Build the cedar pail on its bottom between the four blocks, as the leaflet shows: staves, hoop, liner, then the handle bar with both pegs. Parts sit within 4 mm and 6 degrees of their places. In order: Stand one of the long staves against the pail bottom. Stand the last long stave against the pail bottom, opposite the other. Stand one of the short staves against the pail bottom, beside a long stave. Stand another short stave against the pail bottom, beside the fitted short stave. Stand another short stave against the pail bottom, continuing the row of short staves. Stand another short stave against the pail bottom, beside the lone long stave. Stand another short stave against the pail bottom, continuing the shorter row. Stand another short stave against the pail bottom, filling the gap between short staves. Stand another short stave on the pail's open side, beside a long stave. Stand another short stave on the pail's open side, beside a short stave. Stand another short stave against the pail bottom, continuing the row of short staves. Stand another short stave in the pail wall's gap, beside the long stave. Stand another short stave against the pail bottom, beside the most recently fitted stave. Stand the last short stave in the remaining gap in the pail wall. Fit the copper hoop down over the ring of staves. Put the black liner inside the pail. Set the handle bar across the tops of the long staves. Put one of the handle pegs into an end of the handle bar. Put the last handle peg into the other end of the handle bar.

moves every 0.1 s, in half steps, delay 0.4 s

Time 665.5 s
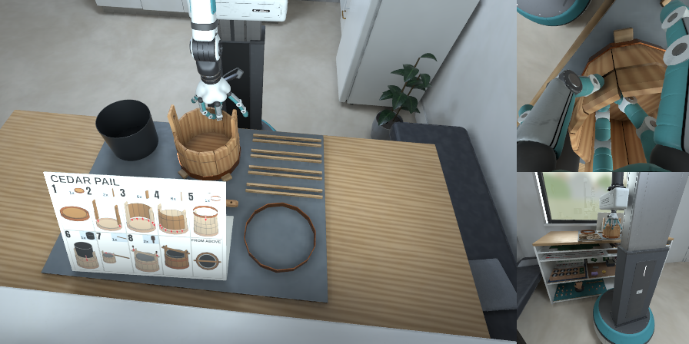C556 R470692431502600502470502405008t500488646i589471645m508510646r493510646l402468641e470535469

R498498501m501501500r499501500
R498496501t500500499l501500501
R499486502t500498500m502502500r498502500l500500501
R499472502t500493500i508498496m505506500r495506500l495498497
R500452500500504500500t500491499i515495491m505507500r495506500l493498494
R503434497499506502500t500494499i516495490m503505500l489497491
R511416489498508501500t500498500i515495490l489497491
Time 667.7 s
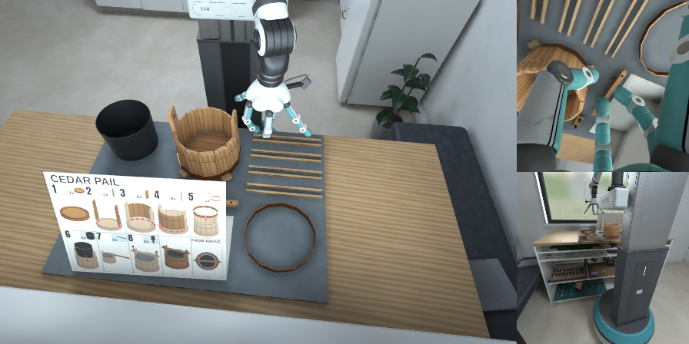C556 R510658385495600497446495416028t500478647i609465633m513518646r487518646l389464631e489537468

R548580441496510501500
R537598456496510501500
R522612473494508500500
R511616484494508500500
R504604495496506499500
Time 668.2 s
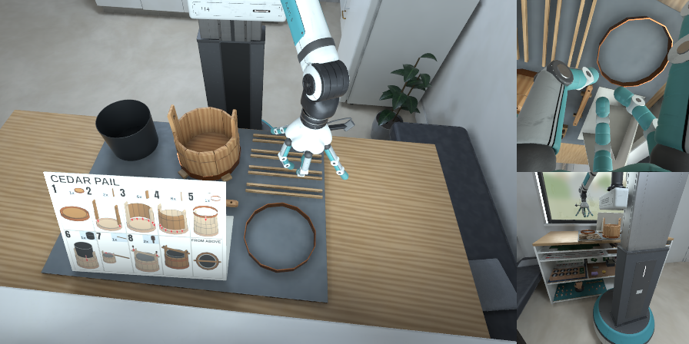C556 R530665362492600494438490422028t500478647i609465633m513518646r487518646l388464630e502562451

R500586500496504499500
R498562501
R497542503498502499500
R495520503498502499500
hold
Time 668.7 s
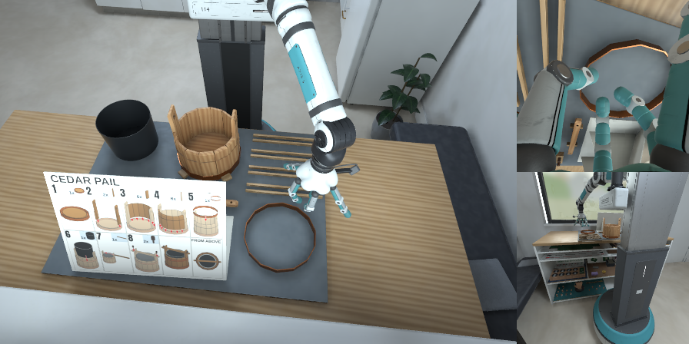C556 R538696353490599492431488429028t500478647i609465633m513518646r487518646l389464631e507592443

R498496501
hold
hold
R499514504t500502500m500499500r501499500
R499528504t500505500m498497500r503496500
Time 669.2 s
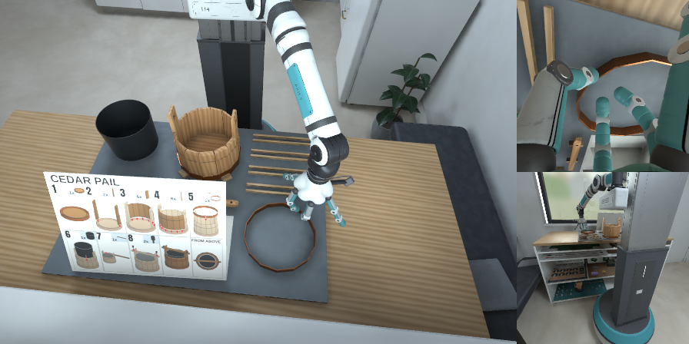C556 R538707352490599491429487430028t500478647i609465633m513518646r487518646l389464631e508599443

R496536505t500505500
R497530503t500505500m497497500r503496500
R497518503t500505500m497497500r503496500
Rt500505500m497497500r503496500
Rt500505500m497496500r503496500
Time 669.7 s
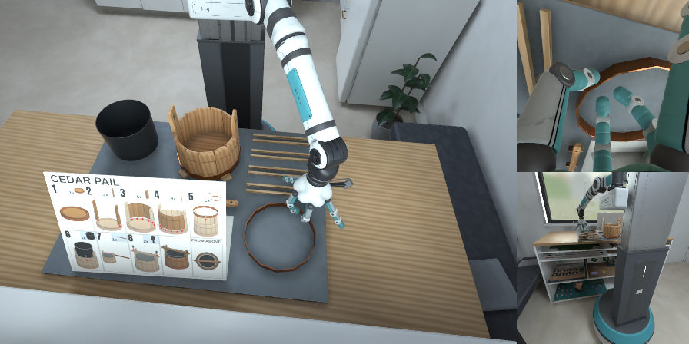C556 R538710352490599491429487430025t500480647i609465633m513517646r487517647l389464631e508603443

Rt500505500m498496500r503496500
Rt500505500m497496500r503496500
Rt500505500m497496500r504495500
Rt500505500m497496500r504494502
Rt500500499m496495500r502498500
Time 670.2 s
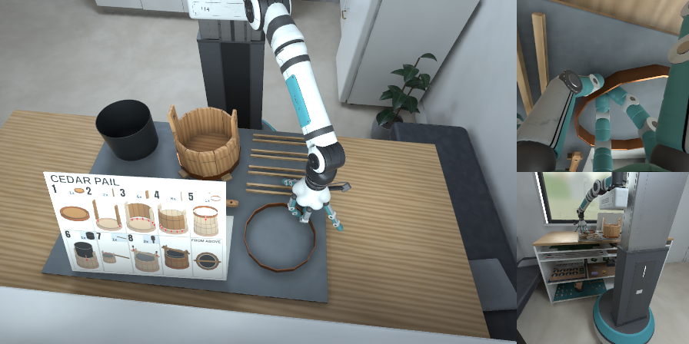C556 R538715352490599491430487430010t500489647i609465633m508512647r492510647l389464631e508607443

Rt500500499m495494501r501499497
Rt500509495i503499497m495494496r507491494l499500499
R499498504t500521488i501499499m489486487r514483488l501500501
Rt500530479i498500502m484480478r519475481l504501504
Rt500530476i495501504m482477477r520473477l506502505
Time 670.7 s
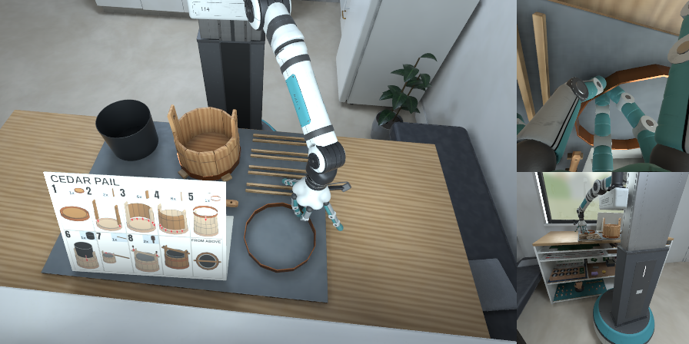C556 R538714352490599491430487430003t500492648i609465633m507508649r494508650l389464631e508607443

R498496501498500501500i494502505m483477478r520473476l507502506
R498490501495500505500i494502504l506502505
R499484504493500509500i496502503m483478479l506502505
R499476504489500511500i496501502r520472475l504501503
R499470504483500516500t500528477i494502504
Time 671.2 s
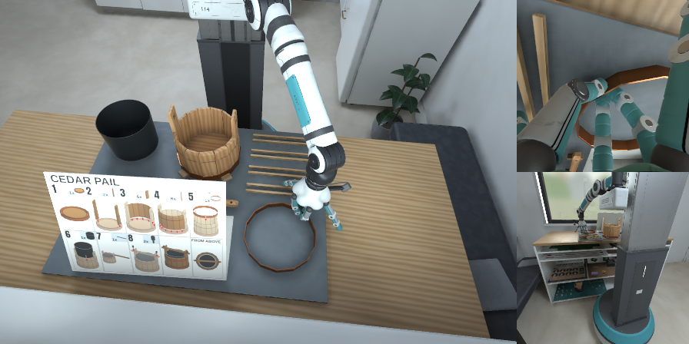C556 R538715353490599491430486430000t500495647i606465635m506507647r495507649l394465635e508607443

R501462504478500521500
R502454507476500525500t500527478i494502503r520471474
R503444505476500526500
R501436504476500525500t500525480m483475477r520469472
R499426504480500519500i496501502
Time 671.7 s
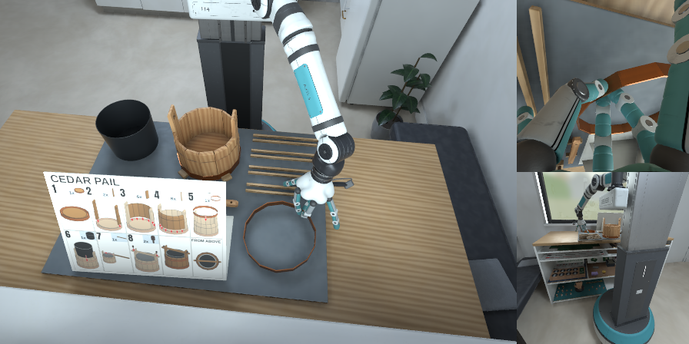C556 R538710352479596480432471433000t500496646i598468641m506508648r495507650l400467640e511600444

R499414504485500517500
R499404504489500511500
R499396504494500507500t501525481r521468471
R497390503496500505500
R497388503
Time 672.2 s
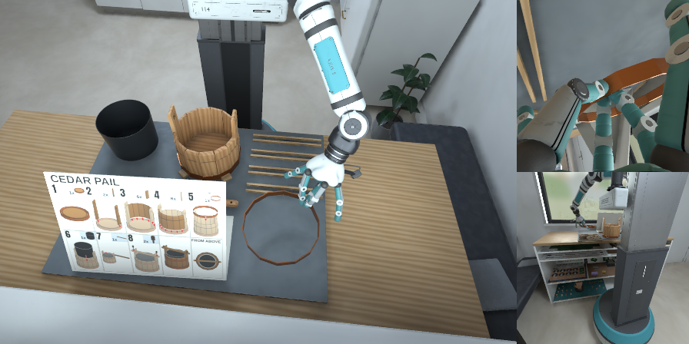C556 R538695352462585463440447440000t500497645i592470643m506509648r495509650l400467640e518586450

R496388507t501524482m483475478r521468470
R490392514
R483396524
R474404534t501524482r522467469
R464416546
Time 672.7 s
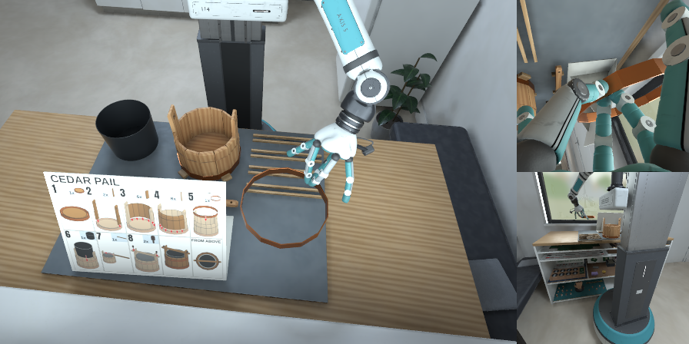C556 R538667353458581458443441443000t500497645i589471645m506509648r495508650l400467640e516568455

R454432560t501524482m483476478
R446448572t501524482
R440464579498500501500t501523482r522467468
R437478584t501523482
R433488589499500504500t502523483
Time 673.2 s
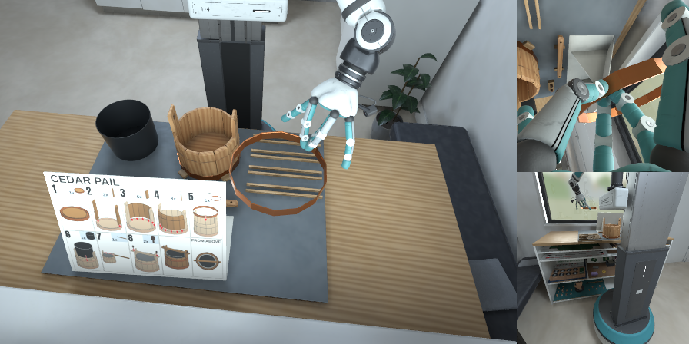C556 R531639362458581458443441443000t500497645i589471645m506509648r496508650l400467640e509548466

R433494589t502523483
R435496590t502523483
R433496589499500502500t502523483
R433498589t502523483r522466467
R433504589t502523483
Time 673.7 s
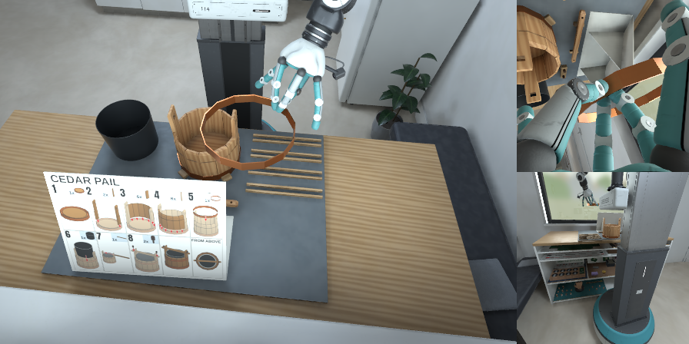C556 R516633381458580457444440443000t500497645i589471645m506509648r496508650l400467640e498529483

R436510588t502522484m483476479
R439520583t502522484r523466467
R443534575t502522484r523466466
R451550565499500504500t502522484
R460562555t502522484
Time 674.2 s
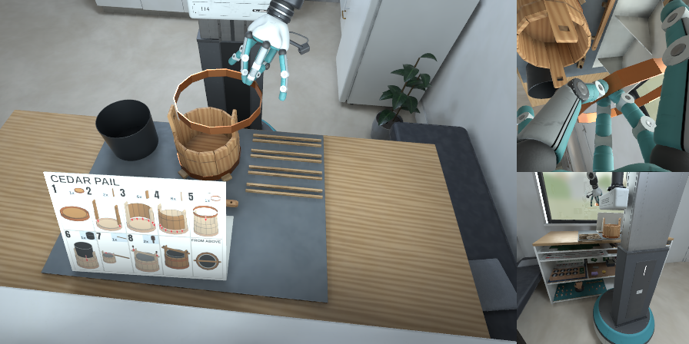C556 R496634408458580457444440443000t500497645i589471645m506509648r496508650l400467640e486519502

R470564539t502522484r523465465
R480556528t502522484
R487544517t502522484
R493532510498498501500t503522484m484477479
R496516505t503522484
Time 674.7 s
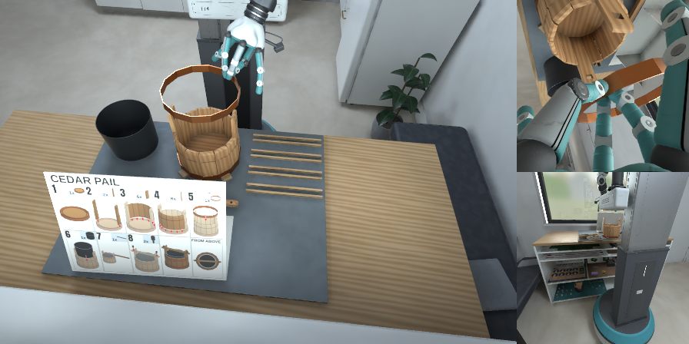C556 R483647426457579457445439443000t500497645i589471645m506509648r496508650l400467640e481516509

Rt503521485r524465464
Rt503521485
Rt503521485m484477480
Rt503521485r524465463
Rt503521485
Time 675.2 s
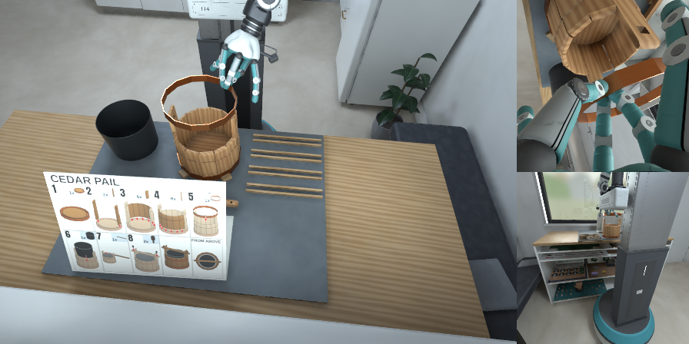C556 R481657428458579456445439443000t500497645i589471645m506509648r496508650l400467640e485519501

R498500501t503521485r524464463
R497504503500500500500t503521486
R497510503501500496500t503521485r524464462
R498516501503500497500t503521485
R497520503502500499500t503521485
R497522503t503521485
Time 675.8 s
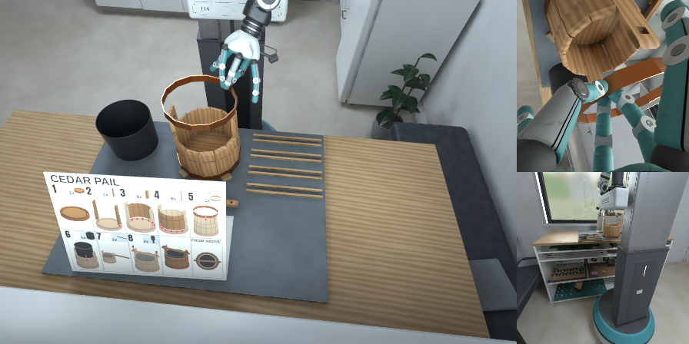C556 R481657428458579456445439443000t500497645i589471645m507509648r496508650l400467640e485519501

R498524501t504521485r524464461
R499524502498500499500t504521485
R499528504t504521485m483478480
R497532503t504521485
R498532501t504520485
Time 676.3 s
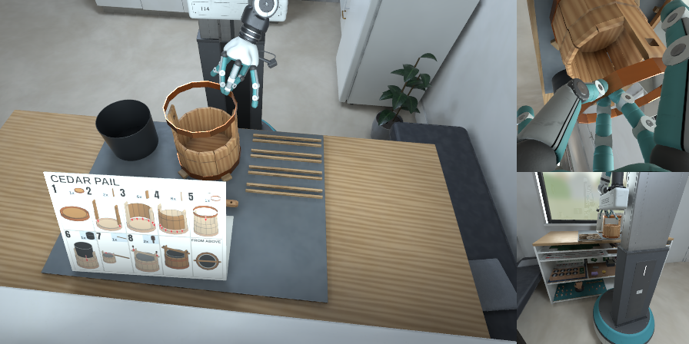C556 R481663429460582458444442441000t500496646i589471645m507509648r496508650l400467640e486520496

R498530501501500498500t504520486
R498528501503500497500t504520486
R498524501505500495500t504520486
R498520501505500495500t504520486r524464462
R495520503505500495500t504520486
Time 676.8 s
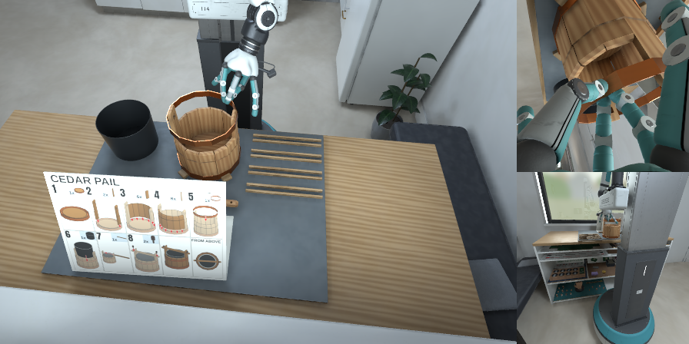C556 R481672428460582458443443441000t500496646i589471645m507509648r496508650l400467640e490525487

R496518501506500493500t504520487
R496514499507498491500t504520486
R496510499506498493500t504520486
R496504501504500495500t504520486
R498500501503502497500t504520486
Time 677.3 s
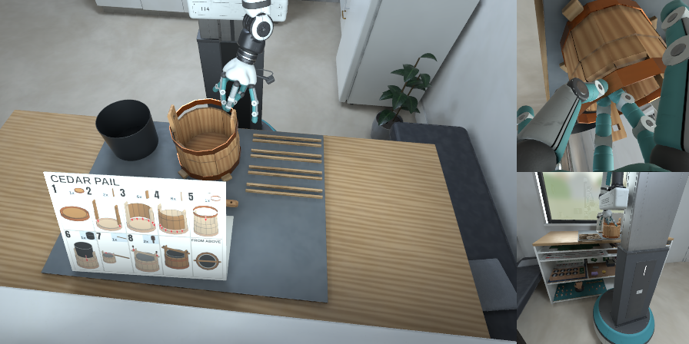C556 R480680428465587464440450437000t500496646i589471645m507509648r496508650l400467640e491528480

Rt504520486r523464462
Rt504520486
Rt504520487
Rt505520487r523464463
R498498501498500499500t502510494m491489492r513479485
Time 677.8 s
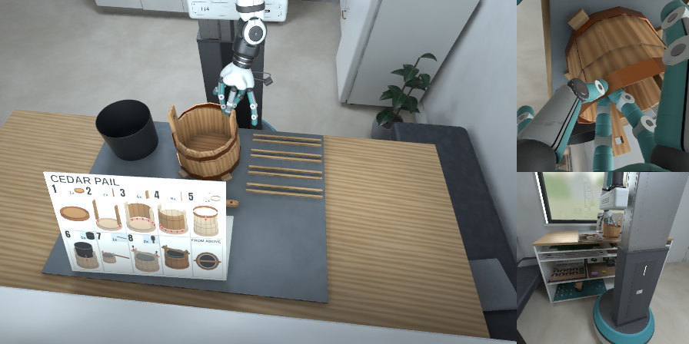C556 R480683428471591469437458435000t500496646i589471645m507509648r496508650l400467640e488529478

Rt500500499m500499500r500499500
Rt500499500m501500500r500500499
Rm500500499r500500498
Rt500500499m500500499r500500498
Rt500500499m500500499r500500498
Rt500496499i502500499m502503499r498503498l499500499
Rt500491500i512496493m503505499r496505498l494498495
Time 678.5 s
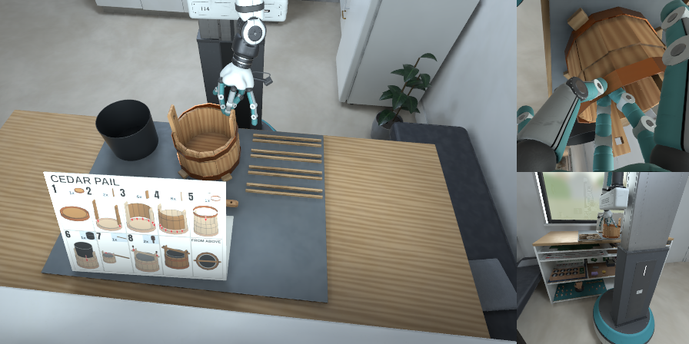C556 R480683428471591469437458435004t500494646i589471645m508510649r494510651l400467640e488529478

Rt500488501i516495490m504507499r494506499l495498496
Rt500489501i515495490m504507499r494507499l488496490
Ri512496491m503504500r496505500
Rt500496500i509497493m501501500r498503500l492498494
Ri506498495r499501500
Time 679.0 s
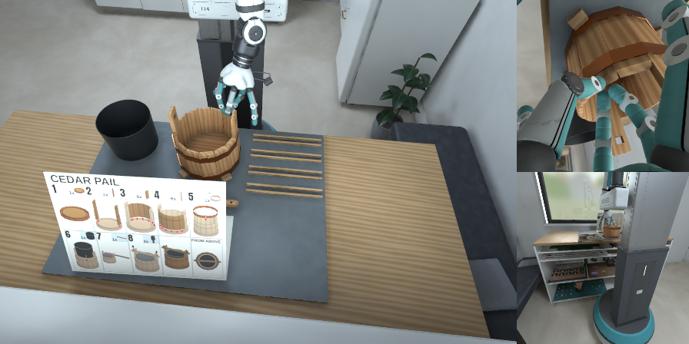C556 R480683428471590469437457435011t500490646i592470644m510513648r493512647l401468640e488529478

Rl496499497
R499492502502498501500i501500499l496499496
R498482501502498499500
R489466501504494499500i502499498l497499497
R477452502507490498500
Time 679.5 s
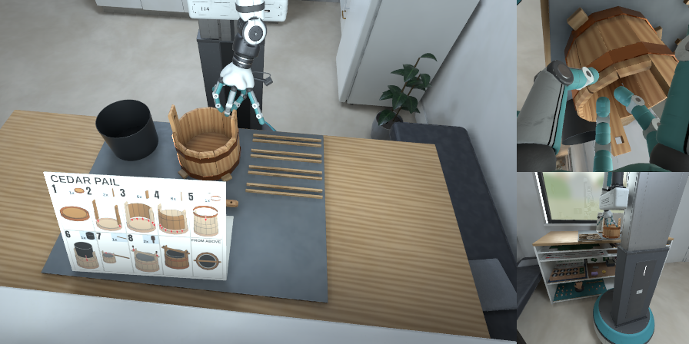C556 R480683428471590469437457435028t500478647i612464630m513518647r487518647l391465633e488529478

R465448500509488496500
R454452500511488497500i501500499
R451456497511488499500
R447460496509486498500
R437468497509486496500
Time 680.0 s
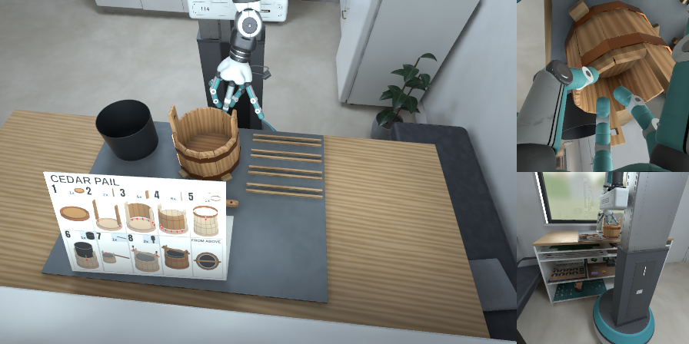C556 R478676428473592471440460430028t500478647i612464630m513518647r487518647l389464631e484525485

R428474498511486497500i502499498
R422478497511484497500
R410484495509484496500
R398490494509486498500i501500499
R388494493511484497500
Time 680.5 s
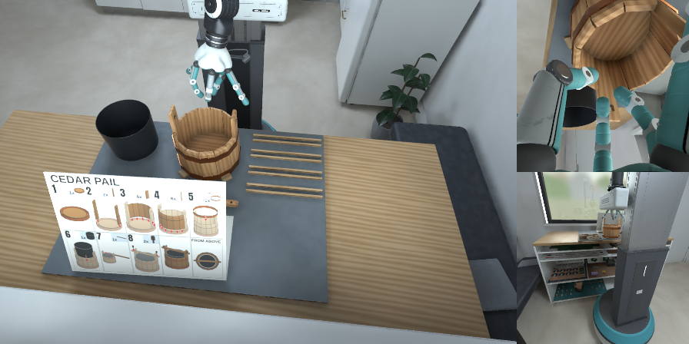C556 R464665427479595477448469420028t500478647i611464631m513518647r487518647l388464630e474519496

R379498493511482497500
R375506494511482497500
R373514495512480495500i502499498
R381528494512478493500
R395544495512476493500
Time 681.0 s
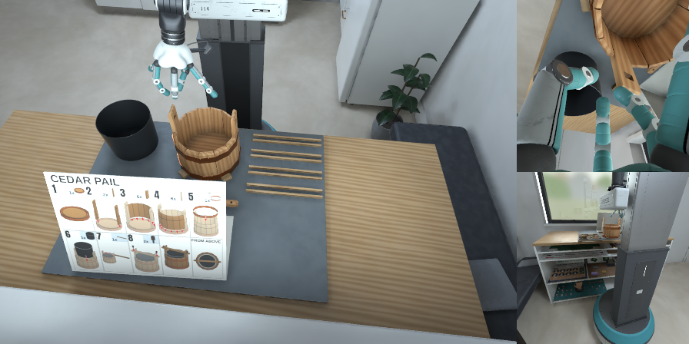C556 R442661425485597483458478412028t500478647i612463630m513518647r487518647l388464630e465520496

R414552496512476493500i501500499
R435552496510480494500
R459546499507484496500
R479538502505488497500
R489524501502494499500
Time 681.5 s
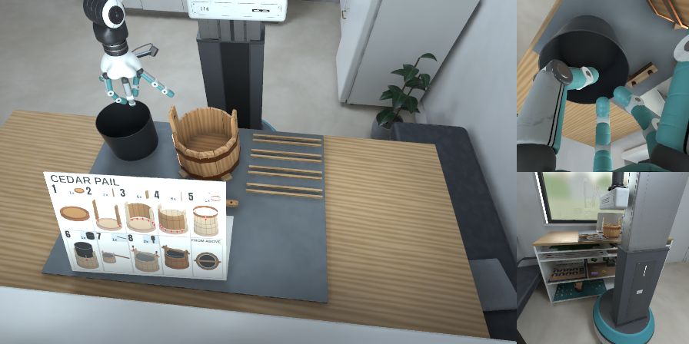C556 R406668423495600493477492403028t500478647i613463629m513518647r487518647l388464630e446529484

hold
hold
hold
hold
hold
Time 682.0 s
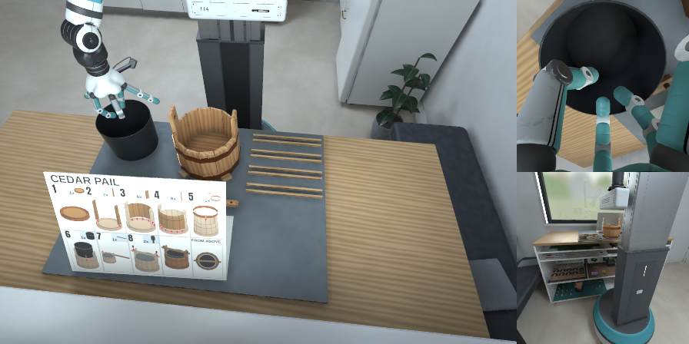C556 R395680422501600500490500400028t500478647i613463629m513518647r487518647l388464630e435540475

R504498501
hold
hold
hold
Rt500494502m504505502r496505502
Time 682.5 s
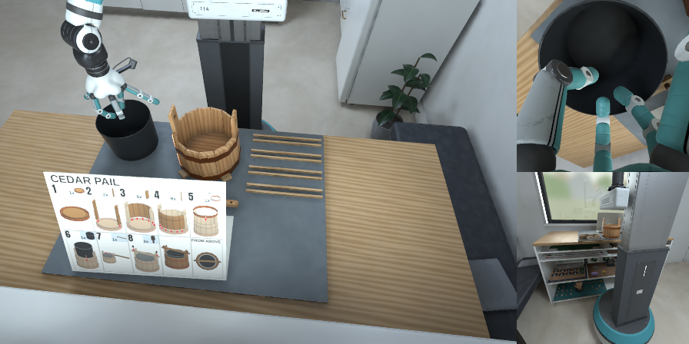C556 R395680422500600499490500401028t500478647i613463629m513518647r487518647l388464630e435540475

Rt500467506m519527506r481526506
Rt500438500m540555498r460555499l499499498
Rt500420482i499500500m545563487r453564486l499500498
Rt500440478m539554476r461554476
Rt500465479i500500499m523532479
Rt500488491r490514487
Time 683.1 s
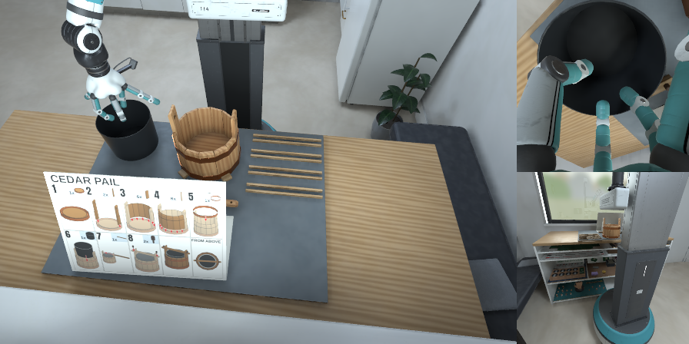C556 R395680422500600499490499401046t500468650i613463629m518524650r482525649l388464630e435540475

Rt500491493
Rt500492493
hold
Rr499501499
R501504502500498500500t500504502i496501502m498497502r502497502l500500498
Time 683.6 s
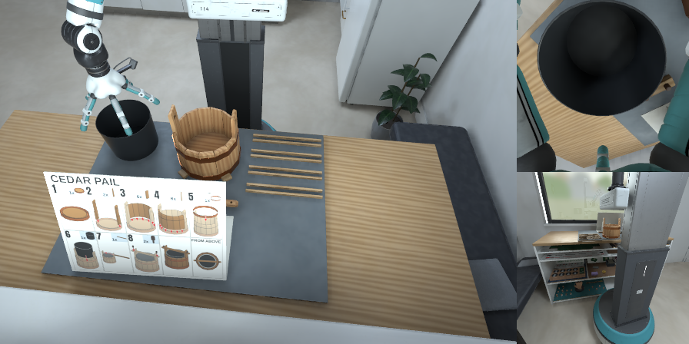C556 R395680422500600499490499401158t500387632i612464629m569595630r431595630l391465633e435540475

R501514504t500507506i492502505m495493505r505493505l504501501
R501524504t500510508i490503506m494491506r507491507l508502503
R499532504t500511509i490503507m493491507r507491508l508502504
R499532502t500511508i490504508m494491507r507491508l508503505
R501528502t500511508i489504508m493491508r507491508l509503507
R501520502t500511507i489504507m493491507r507490507l510503507
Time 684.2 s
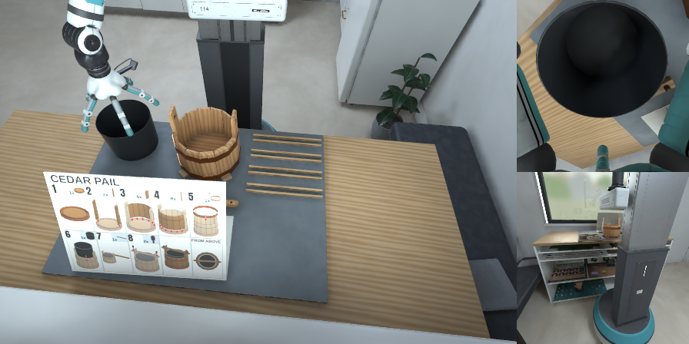C556 R395681422500600500491500400158t500386630i607465632m567593632r433592632l393465633e435541475

Rt500511507i488504507m493490507r507490506l511504508
Rt500509504i488504504m493490504r507490503l512504505
Rt500508502i489503502m494491503r502497501l512504503
Rt500497498i499500500m500500501r500500501l504501501
Rt500503501i491503505m495493504r506492505l511503505
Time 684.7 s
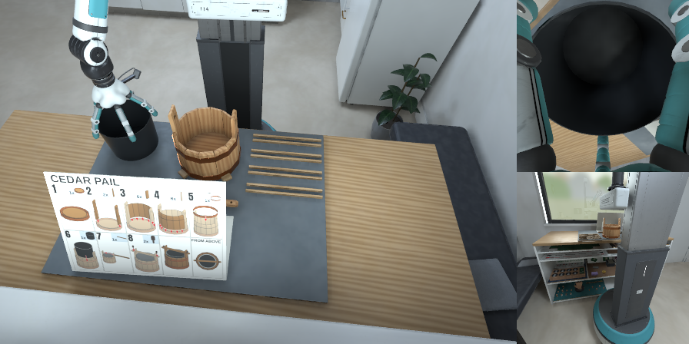C556 R395689422501600500491500400158t500403643i593470642m557579642r443578643l405469641e432545471

Rt500511504i480507508m488483507r514482507l521506508
Rt500517505i472509508m483477507r517477507l528509508
Ri472510507r516479506
hold
Rm485479506
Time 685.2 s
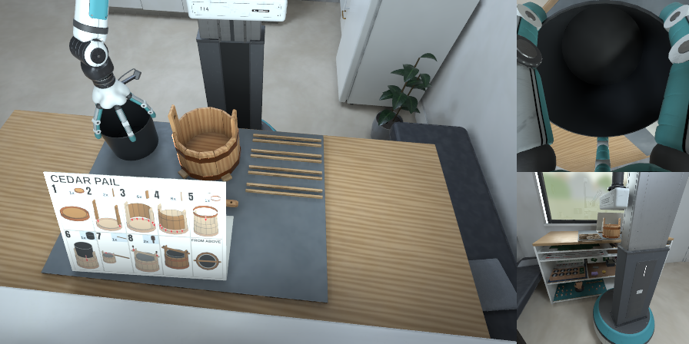C556 R395690422500600500491500400158t500408645i588471645m554575645r446574646l413472645e432545471

Rr516480506
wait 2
R501494502
R501482502
R502464501
R501448502
R501428502t500516505m486479506r517481506
R499410502
R502396501
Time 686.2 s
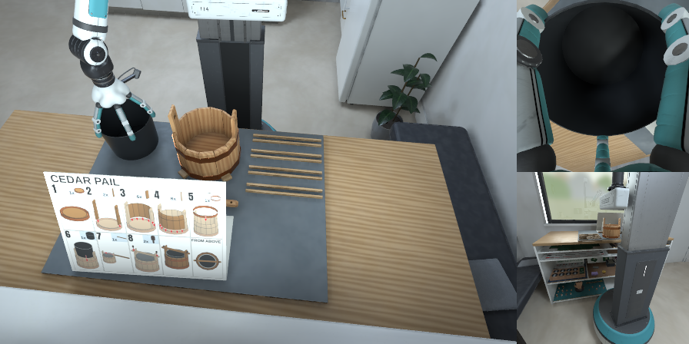C556 R395688422500600499491500400158t500410646i587472646m553573646r447572646l414472646e433544472

R504390501
R511388499502500501500
R519392497l526507506
R535400495
R550410491
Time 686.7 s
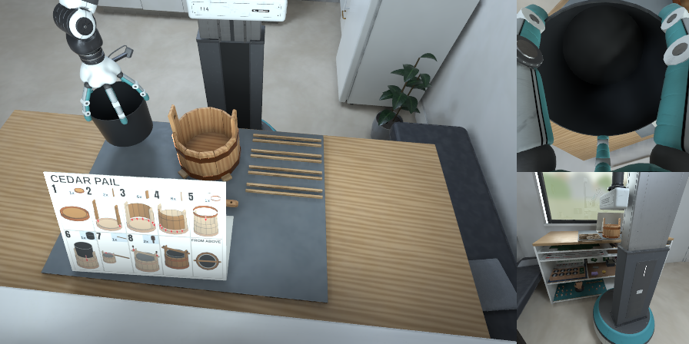C556 R395667422500600499491499400158t500410646i587472646m553573646r448572646l414472646e440534481

R568424488
R581442485
R594458485
R603474481
R607486480
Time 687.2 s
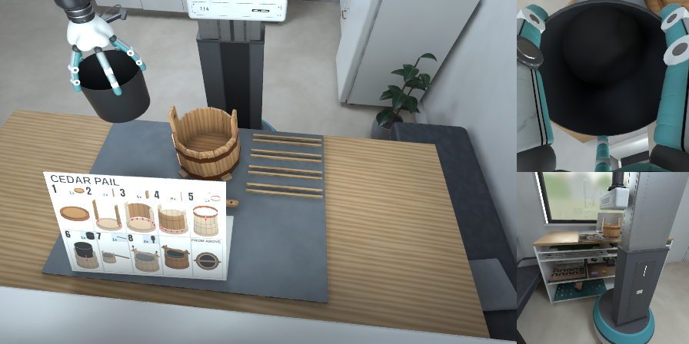C556 R403639421500600500491500400158t500410646i587472646m553573646r448572646l415473646e452523493

R607494480
R607500480t501517504m486478506r516482506l525506506
R605506482
R594510483
R577512486
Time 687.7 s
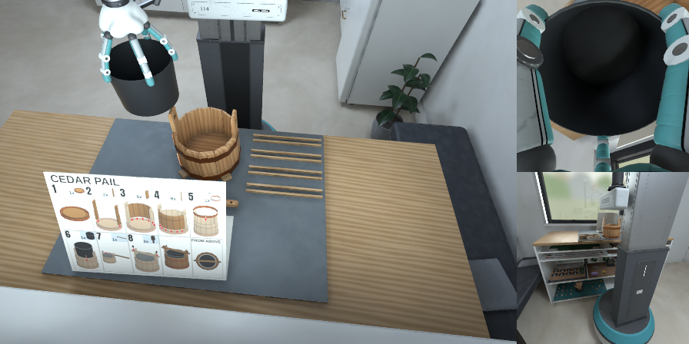C556 R429629416499600500491500400158t500410646i587472646m553573646r448572646l415473646e463519499

R558510492
R541508495
R523506498
Rt501517505i472510507l525505506
Rt501517505
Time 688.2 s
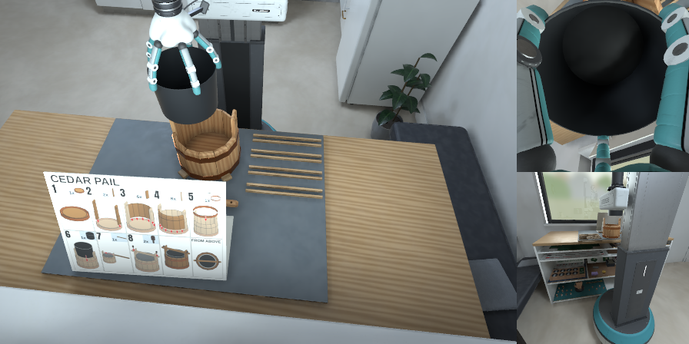C556 R456631411499600500491500400158t500410646i587472646m553573646r448573646l415473646e469519498

R498498501t501517505
Rt501517505
Rt501517504i472511507
Rt502517504l524505506
R495498503t502518504
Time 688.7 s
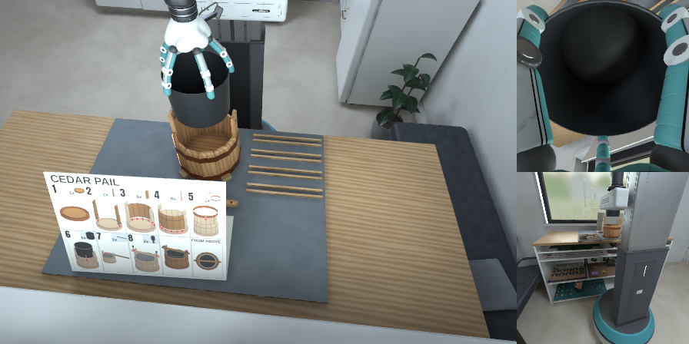C556 R463633410500600500491500400158t500410646i587472646m553573646r448573646l415472646e471519497

Rt502517505
R497498503t502517505
Rt502517505
Rt502518505
Rt502518504
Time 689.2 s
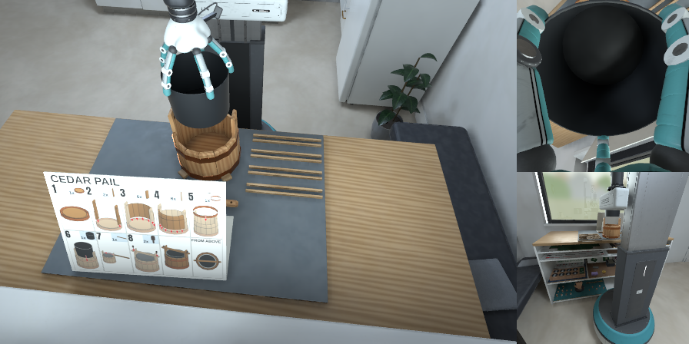C556 R462633409500600500491500400158t500411646i587472646m553573646r448573646l415472646e470519497

R497508503498500499500t502518504m485479506r516482505
R497522503t502518504l523504506
R497538503t502517505
R498548501t502517505
R498554501t502517505
R499556504t502518505r516483506
R499556504t502518505
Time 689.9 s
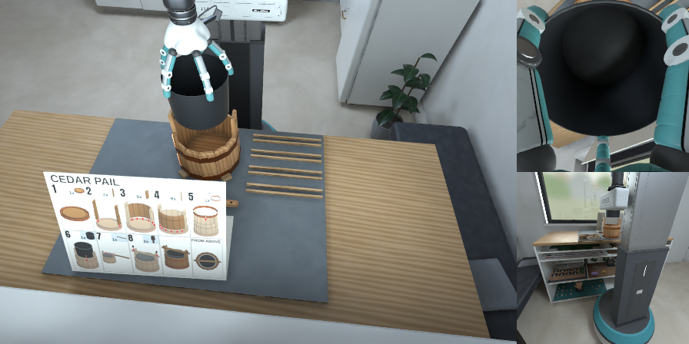C556 R462636410500600500491500400158t500411646i587472646m553573646r448573646l415472646e470519496

R499556504t502518505i471510507
R499556504t502518505
R499556502t502518505l522504506
R498556501t502518505
R497554503t502518505
